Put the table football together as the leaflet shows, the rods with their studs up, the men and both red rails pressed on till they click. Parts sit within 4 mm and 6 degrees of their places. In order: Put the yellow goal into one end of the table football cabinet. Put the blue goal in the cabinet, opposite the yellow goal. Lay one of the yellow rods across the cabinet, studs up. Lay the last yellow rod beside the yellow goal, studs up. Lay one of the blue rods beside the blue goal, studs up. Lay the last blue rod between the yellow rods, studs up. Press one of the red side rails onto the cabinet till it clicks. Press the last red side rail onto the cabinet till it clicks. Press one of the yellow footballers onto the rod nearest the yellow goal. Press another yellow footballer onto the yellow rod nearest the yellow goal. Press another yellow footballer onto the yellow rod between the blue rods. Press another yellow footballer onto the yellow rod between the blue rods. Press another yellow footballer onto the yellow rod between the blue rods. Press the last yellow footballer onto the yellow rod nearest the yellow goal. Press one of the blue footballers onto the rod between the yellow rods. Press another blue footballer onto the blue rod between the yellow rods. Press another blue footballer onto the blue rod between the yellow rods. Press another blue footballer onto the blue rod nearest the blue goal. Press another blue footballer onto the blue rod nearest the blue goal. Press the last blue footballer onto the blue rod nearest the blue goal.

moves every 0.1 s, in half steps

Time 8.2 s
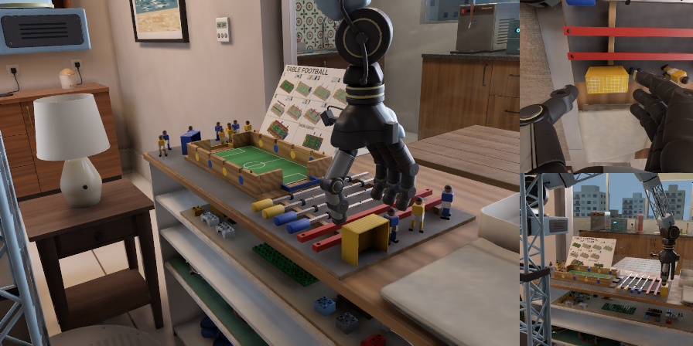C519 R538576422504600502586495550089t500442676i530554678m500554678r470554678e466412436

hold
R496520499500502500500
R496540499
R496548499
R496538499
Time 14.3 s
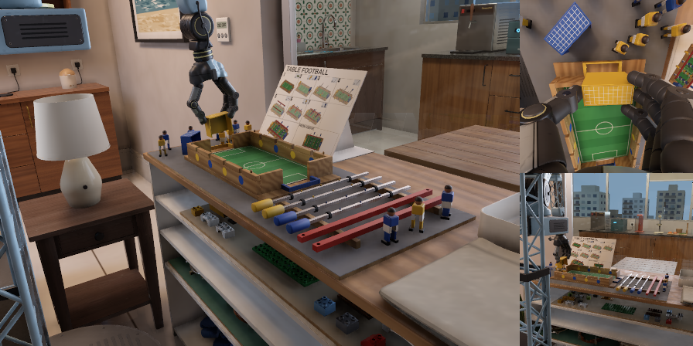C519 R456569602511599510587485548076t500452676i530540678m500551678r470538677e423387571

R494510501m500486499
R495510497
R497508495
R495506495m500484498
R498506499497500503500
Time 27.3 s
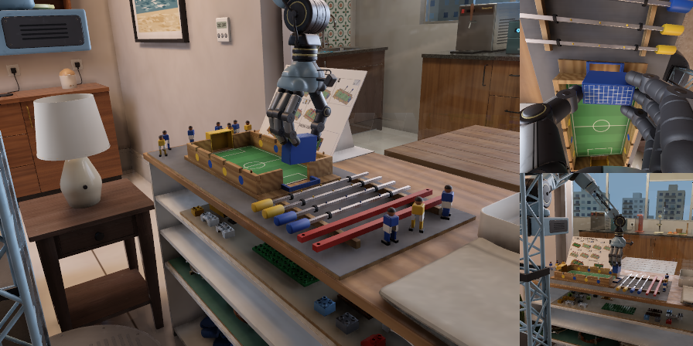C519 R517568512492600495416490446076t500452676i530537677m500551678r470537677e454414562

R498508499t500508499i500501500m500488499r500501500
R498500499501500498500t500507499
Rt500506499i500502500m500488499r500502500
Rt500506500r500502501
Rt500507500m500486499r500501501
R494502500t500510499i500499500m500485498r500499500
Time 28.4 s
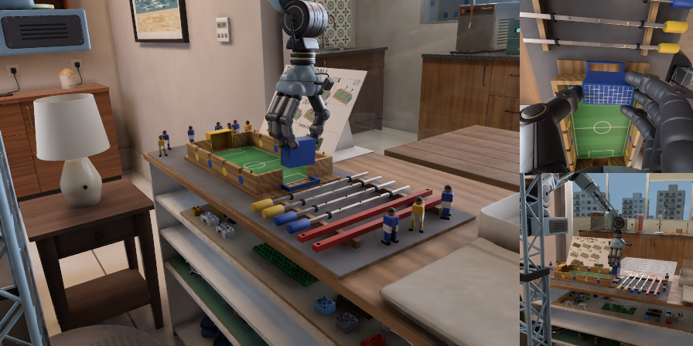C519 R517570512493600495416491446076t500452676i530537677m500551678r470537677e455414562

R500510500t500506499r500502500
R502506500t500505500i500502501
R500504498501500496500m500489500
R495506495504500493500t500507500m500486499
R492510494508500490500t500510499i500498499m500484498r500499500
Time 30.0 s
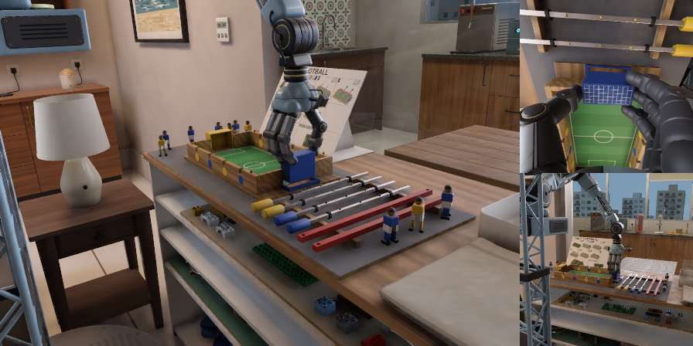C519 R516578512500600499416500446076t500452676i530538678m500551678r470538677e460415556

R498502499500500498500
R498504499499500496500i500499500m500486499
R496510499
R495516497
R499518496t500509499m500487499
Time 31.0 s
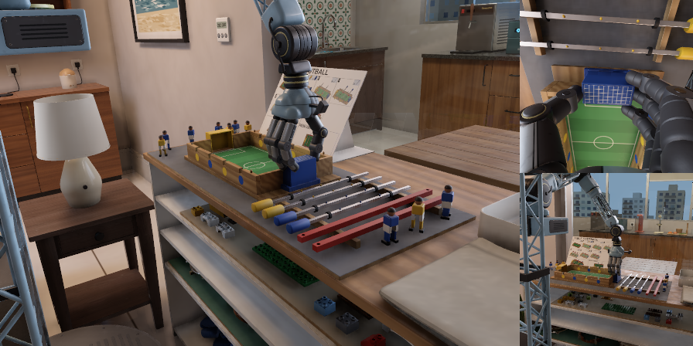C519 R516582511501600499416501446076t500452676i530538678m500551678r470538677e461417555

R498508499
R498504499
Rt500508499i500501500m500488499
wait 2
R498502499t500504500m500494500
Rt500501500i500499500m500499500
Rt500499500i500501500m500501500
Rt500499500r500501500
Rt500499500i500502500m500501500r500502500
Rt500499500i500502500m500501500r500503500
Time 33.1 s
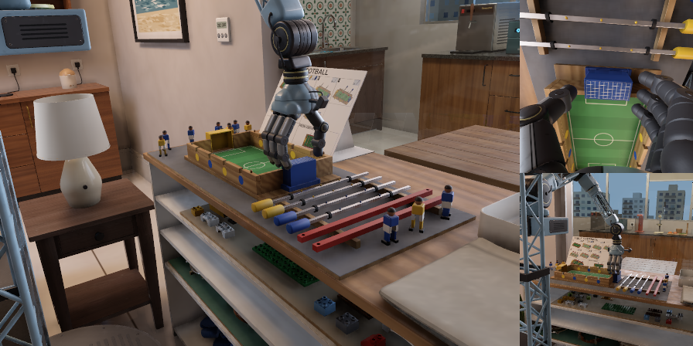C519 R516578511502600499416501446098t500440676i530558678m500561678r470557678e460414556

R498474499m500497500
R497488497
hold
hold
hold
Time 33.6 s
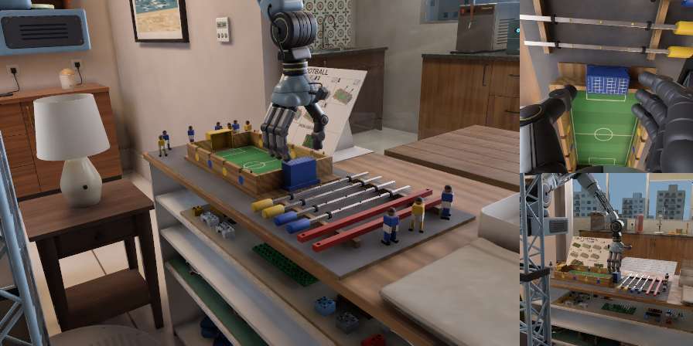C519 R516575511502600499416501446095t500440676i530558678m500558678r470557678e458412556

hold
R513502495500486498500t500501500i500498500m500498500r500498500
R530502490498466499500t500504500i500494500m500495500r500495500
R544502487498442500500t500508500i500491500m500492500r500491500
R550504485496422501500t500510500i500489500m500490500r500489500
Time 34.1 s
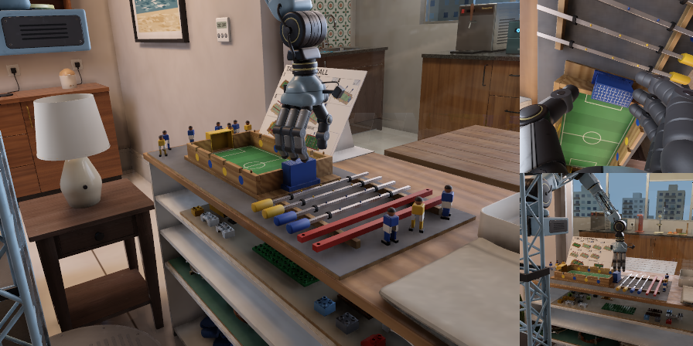C519 R523575509502600498437500422085t500444676i530551678m500553678r470551678e460413553

R549508483496412501500t500509500i500489500m500489500r500489500e532540481
R546512486496410501500t500509500i500489500m500488500r500489500e534542479
R542520487496408501500t500509500i500488500m500488500r500488500e535544475
R538526488496408501500t500511500i500488500m500488500r500488500
R528538489496412501500t500512500i500488500m500488500r500488500
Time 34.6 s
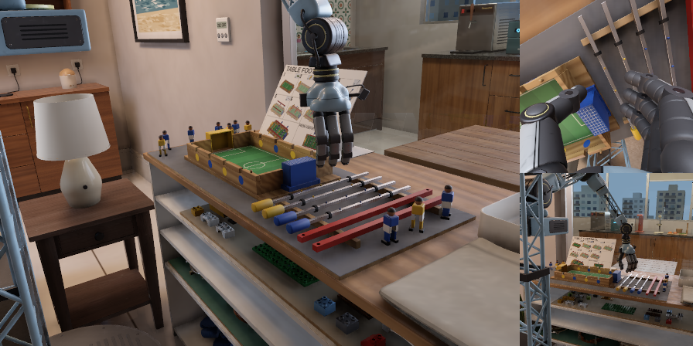C519 R536580506503600495516495401054t500458676i530534678m500535678r470534678e468416543

R521546493496420501500t500512500i500489500m500488500r500488500
R509546496496438501500t500512500i500489500m500488500r500488500
R501536498498460500500t500512500i500490500m500489500r500494500
R498518499500482500500t500513500i500495500m500495500r500495500
Rt500506500i500496500m500496500r500496500
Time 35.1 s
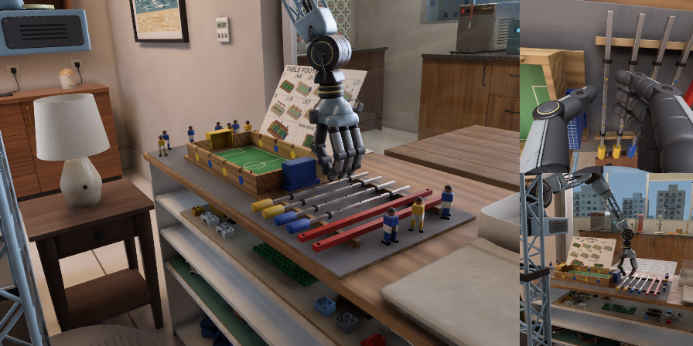C519 R538588506504600494554493416022t500475676i530521678m500521678r470522678e474421535

Rt500506500
Rt500504498i500497499m500496499r500497499
R498504499t500503500i500499500m500499500r500499500
R497518497t500501500
R499532496
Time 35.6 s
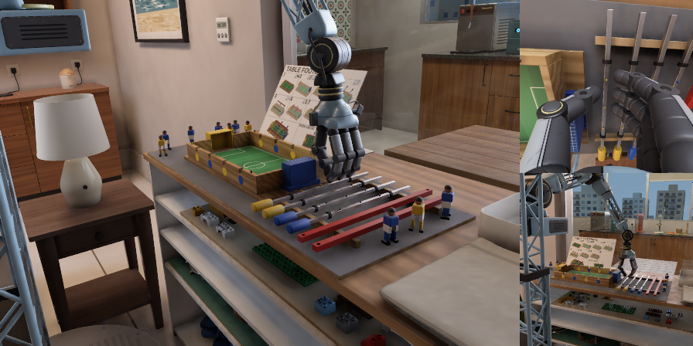C519 R538591505504600494554493416016t500479676i530519678m500518678r470519678e474422535

R499536496
R500530498
R495520497
hold
hold
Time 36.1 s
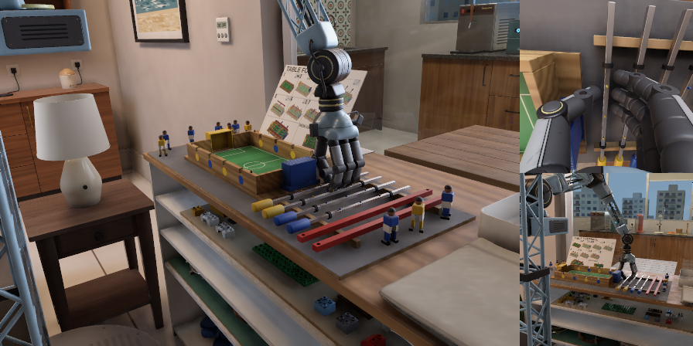C519 R538596505504600495554493416016t500479676i530519678m500519678r470519678e476427534

hold
Rt500504500i500497500m500496500r500496500
R500500498t500505500i500495500m500495500r500495500
Rt500505500i500495500m500494500r500495500
Rt500505500i500495500m500494500r500495500
Rt500505500i500495500m500494500r500495500
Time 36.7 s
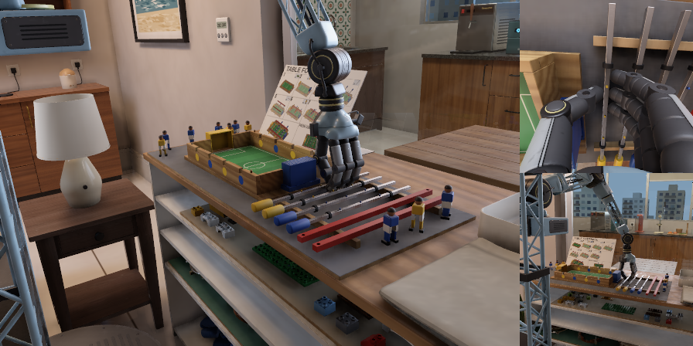C519 R538596505504600495554493416006t500484676i530514678m500513679r470513678e476426534

Rt500501500i500495500m500499500r500494500
Rt500506498i500498499m500496499r500497499
Rt500517492i500493496m500491496r500493496
Rt500527486i500488494m500486494r500488494
Rt500528484i500486493m500485492r500486493
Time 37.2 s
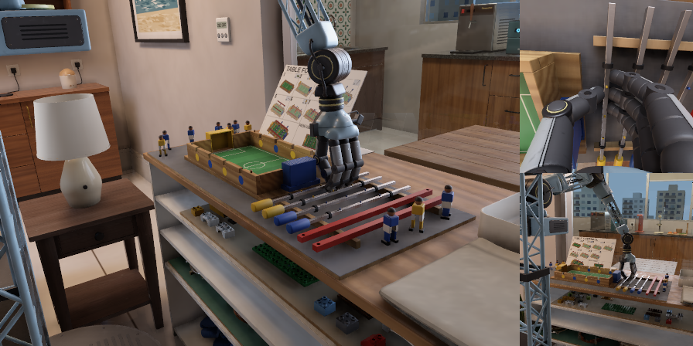C519 R538596505504600495554493416002t500486676i530512678m500511678r470511678e476426534

R498486499i500486494m500484493r500485494
R498462499t500527486
R493430504r500485493e476480541
R485402514e462460551
R467410541e454458561
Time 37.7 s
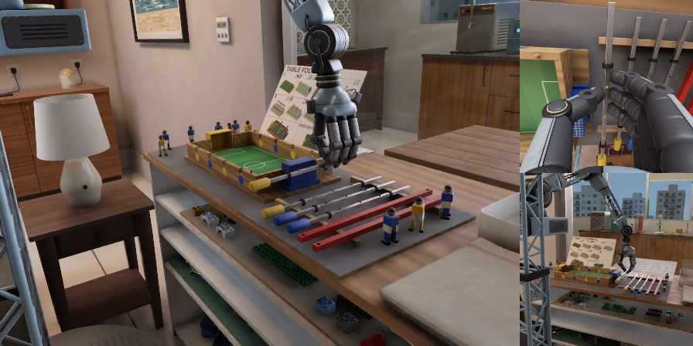C519 R536579508505600495554493416002t500486675i530511677m500511678r470511678e471416537

R442450573e451478575
R423488596e452500587
R418502606e451510591
R420500605
R420502605
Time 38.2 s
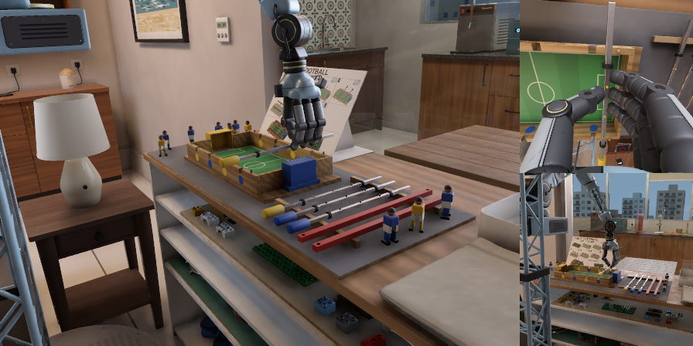C519 R517576534504600495554493416002t500486675i530511677m500511678r470511678e456405553

R419506603500500500500
R423508600
R438520578
R462536545500500502500
R486538516
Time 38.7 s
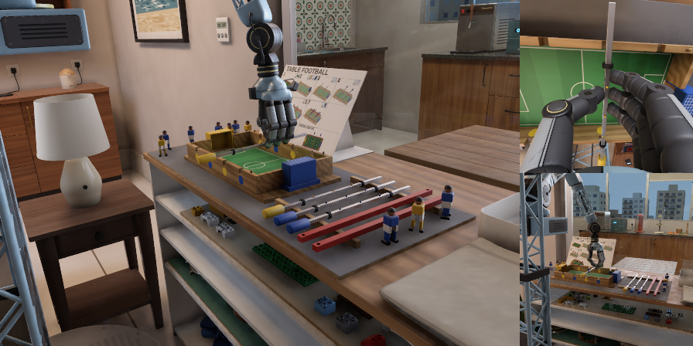C519 R502581554504600494554493416002t500486675i530511677m500511678r470511678e445405567

hold
hold
hold
hold
hold
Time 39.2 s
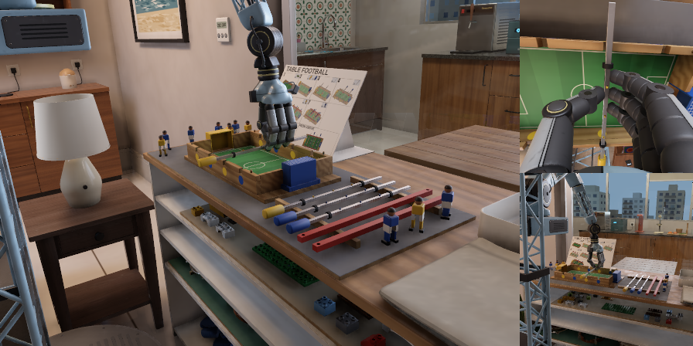C519 R502582554504600494554493416002t500486675i530511677m500511678r470511678e446406567

R497502497
hold
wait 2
R498506499
R500512498
R500514498
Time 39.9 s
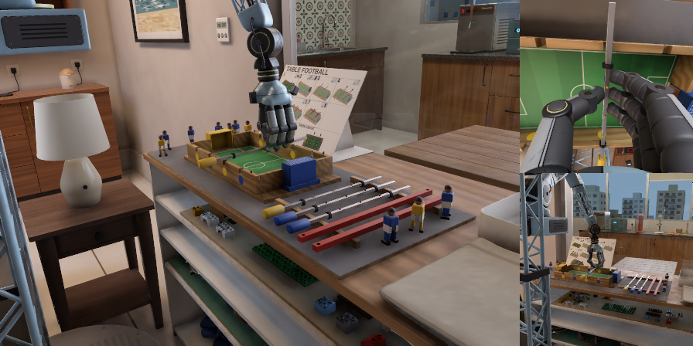C519 R502583554504600494554493416002t500486675i530511677m500511678r470511678e447407567

R498512499
R498512499
R498514499
R500516498
R498514499
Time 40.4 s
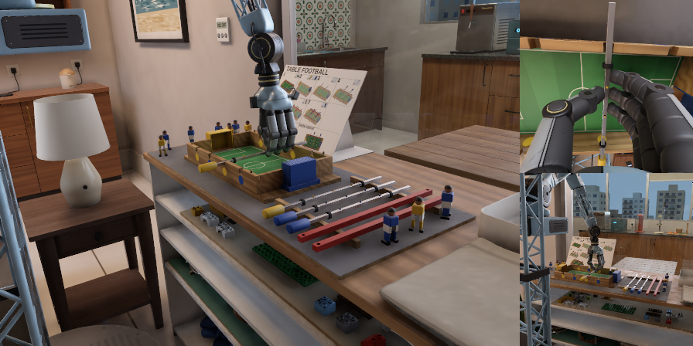C519 R502586554504600494554493416002t500486675i530511677m500511678r470511678e449410566

R498510499
R498508499
hold
hold
hold
Rt500514494i500493497m500491496r500492496
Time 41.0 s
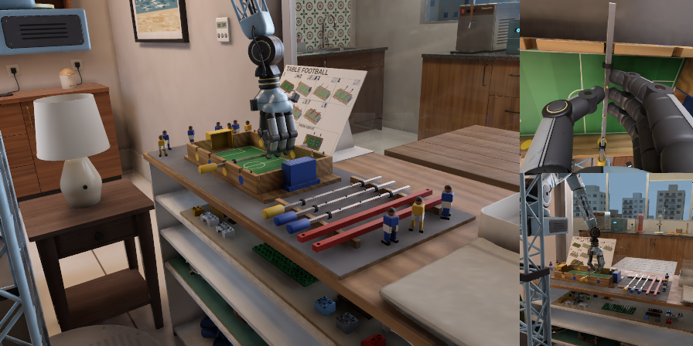C519 R502588554504600494554493416002t500486675i530512678m500511678r470511678e449411566

R497502497t500501500i500499500m500499500r500499500
Rt500499500i500501500m500501500r500501500
hold
Rt500500499i500501500m500501500r500501500
Ri500501500m500501500r500501500
Rt500496500i500505500m500505500r500505500
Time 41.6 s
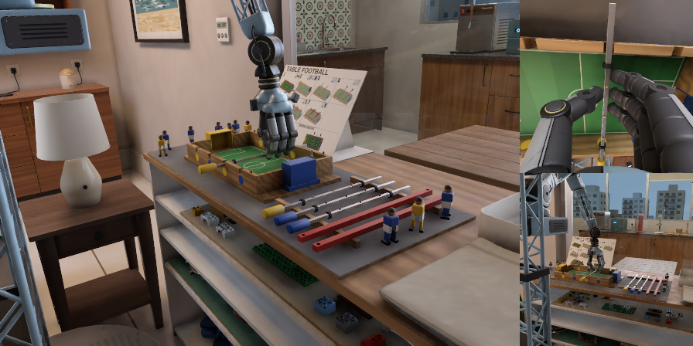C519 R502588554504600494554493416007t500484676i530514678m500514679r470513678e449411566

Rt500494500i500505500m500506500r500506500
hold
Rt500498500m500502500r500502500
R498486499
R499462496m500500499
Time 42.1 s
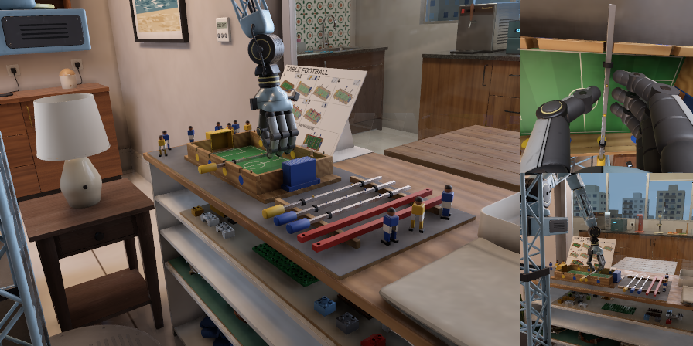C519 R502586554504600494554493416017t500479676i530519678m500519679r470519678e449410566

R505438478e475484515
R515422447e486472493
R528428414e509476471
R539450389e534492454
R543474377e552510445
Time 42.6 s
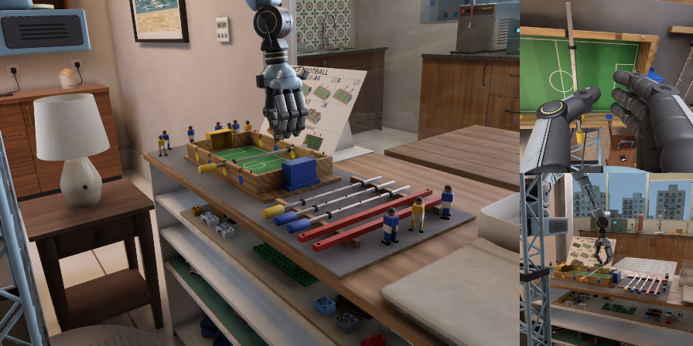C519 R509569535504600494554493416017t500479676i530519678m500519678r470519678e448397557

R544488375e559522441
R542498374e562532443
R542506374e562540443
R542516376e564548442
R542526376e566560442
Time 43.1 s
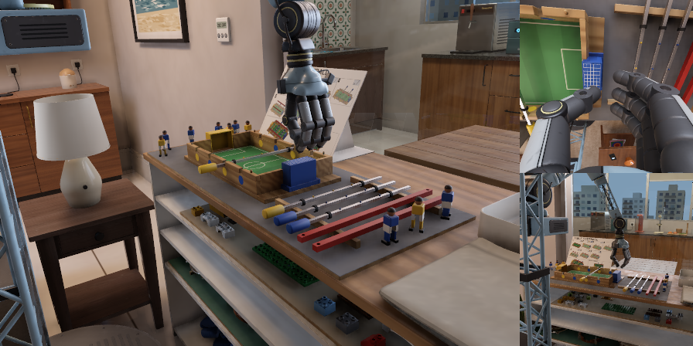C519 R521570502504600494554493416017t500479676i530519678m500519678r470519678e462398534

R538546389
R530574410
R518584440
R507572471
R499546494
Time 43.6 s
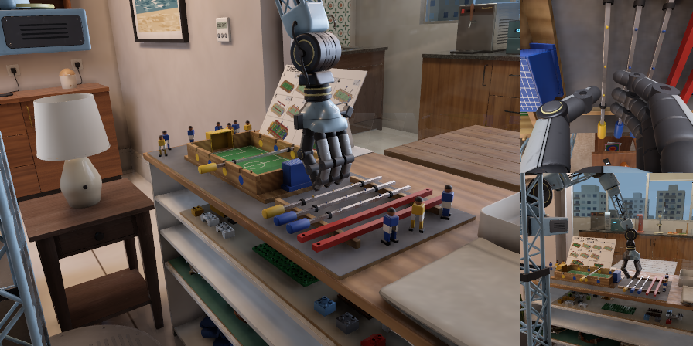C519 R527587485504600494554493416017t500479676i530519678m500519678r470519678e476413517

R496520501
hold
hold
hold
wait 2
R496502499
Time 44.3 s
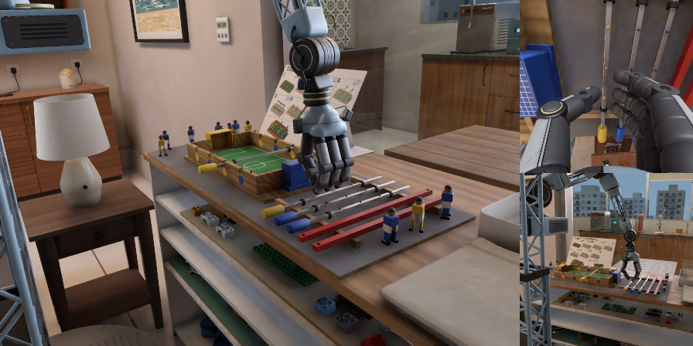C519 R527588485504600494554493416017t500479676i530519678m500519678r470519678e477414516

hold
hold
hold
R498518499
R497532497
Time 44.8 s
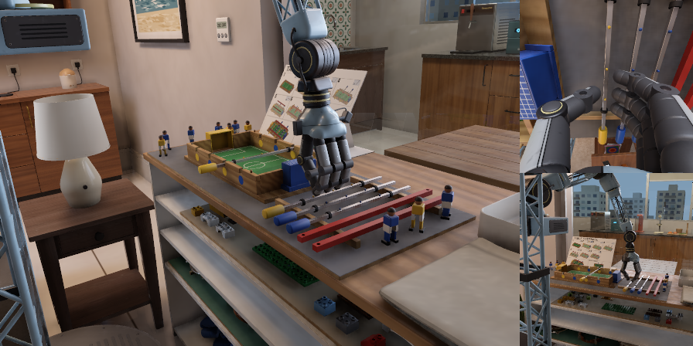C519 R527591485504600494554493416017t500479676i530519678m500519678r470519678e478415516

R497538497
R498532499
R496520499
hold
hold
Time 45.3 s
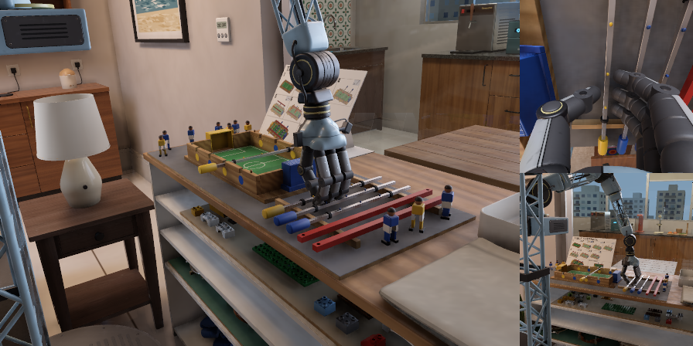C519 R527596485504600494554493416017t500479676i530519678m500519678r470519678e480420514

hold
R498502499t500503500i500496500m500497500r500496500
Rt500505500i500495500m500496500r500494500
Ri500495500m500496500
Rt500505500i500495500m500496500r500494500
Rt500505500i500495500m500496500r500494500
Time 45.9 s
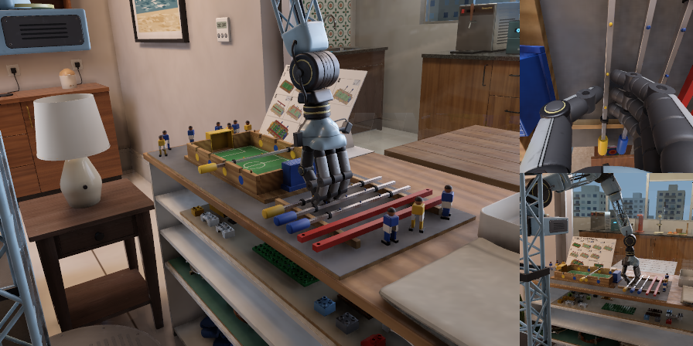C519 R527596485504600494554493416008t500483676i530514678m500515678r470513679e480420514

Rt500500501i500495500m500496500r500499500
Rt500499499i500500499m500495500r500500499
Rt500500499i500500499m500495500
Rt500512495i500494497m500496498r500492497
Rt500523490i500488496m500492496r500487496
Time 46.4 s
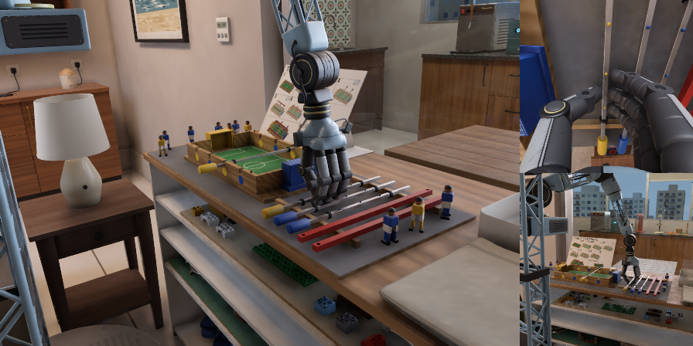C519 R527596485504600494554493416004t500483676i530511678m500511678r470511678e480420514

Rt500530485i500484494m500488494r500483494
Rm500487493
R498488499i500484493m500487494r500484493
R496462499
R488434511
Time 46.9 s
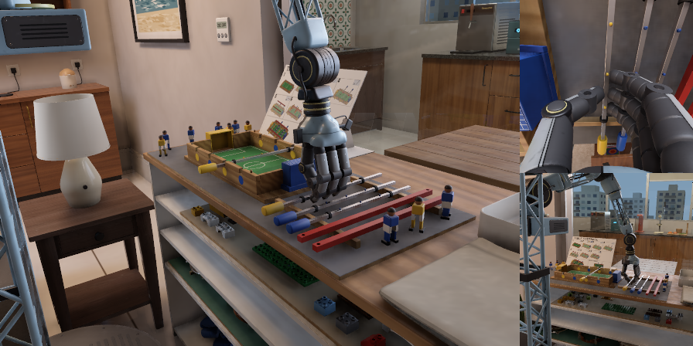C519 R527592485504600494554493416002t500486676i530511678m500511678r470510678e479417515

R475412531
R457414558
R440434581e446462603
R430460597e447480609
R426478604e451492606
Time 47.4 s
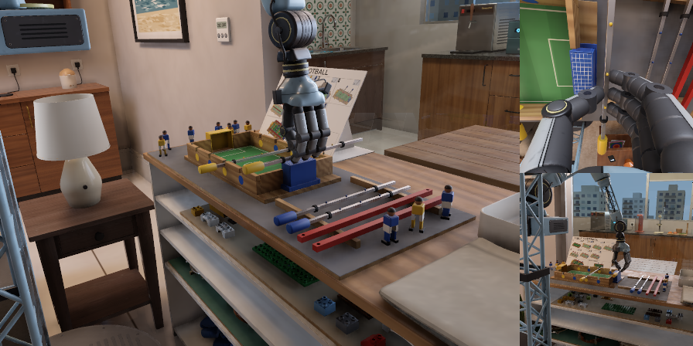C519 R516573502505600494554493416002t500486676i530511678m500511678r470510678e465398529

R423492602e454502601
R424498604e454510601
R424502604e452516603
R424502604e446518605
R422504605e443522606
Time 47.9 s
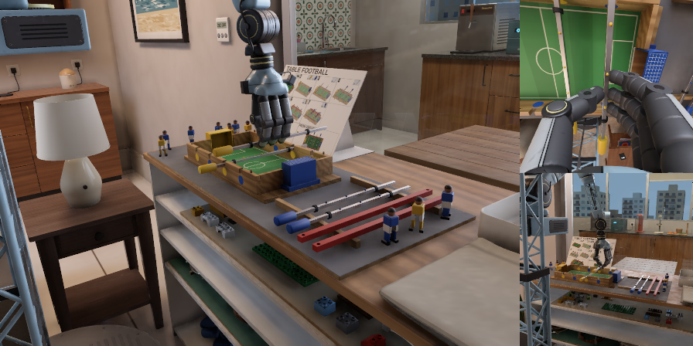C519 R496572530505600494554493416002t500486676i530511678m500511678r470510678e451392546

R424504604e437524607
R424504604e429526609
R424504604e423528609
R424506604t500527486i500483493r500483492e416532608
R426508604e413538605
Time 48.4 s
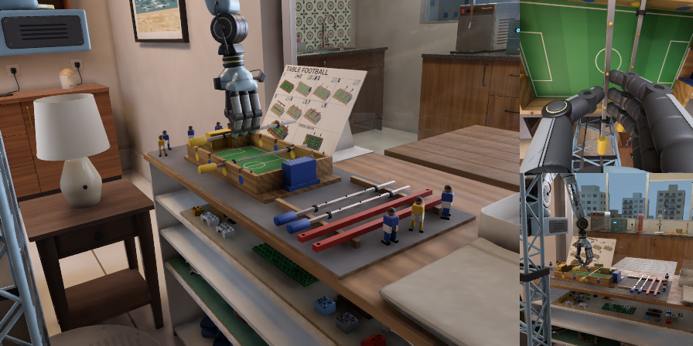C519 R476572559504600494554493416002t500486676i530511678m500511678r470510678e433392567

R427518601e414546601
R428528597e421554595
R443538575e448562577
R468544543e486562551
R487540514e510554530
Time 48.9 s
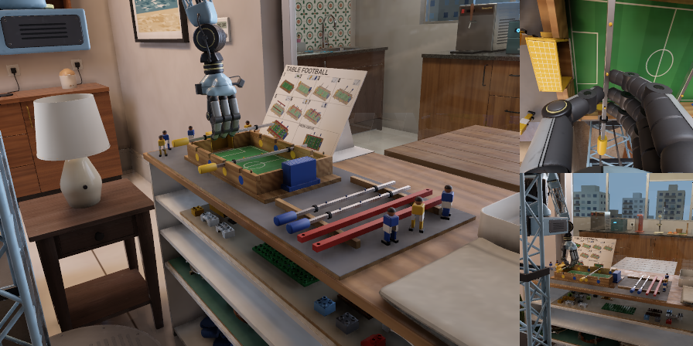C519 R461580581504600494554492416002t500485676i530511678m500511678r470510678e417399584

Re511540518
hold
R495500497
hold
R500504498
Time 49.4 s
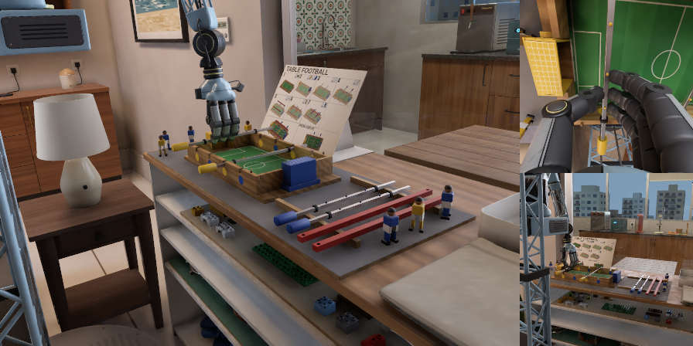C519 R461582581504600494554493416002t500485676i530511678m500511678r470510678e419401584

R498506499
R497510497500498500500
R497512497
R497514497
R497516497t500526487i500483492
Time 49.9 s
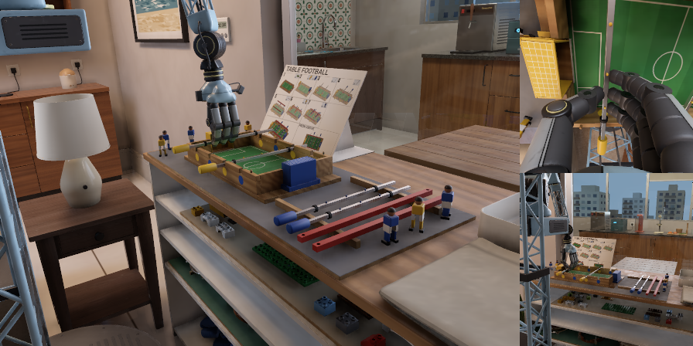C519 R461584581504600494555493417002t500485676i530511678m500511678r470510678e420403584

R497518497
R497516497
R497512497
R498510499
hold
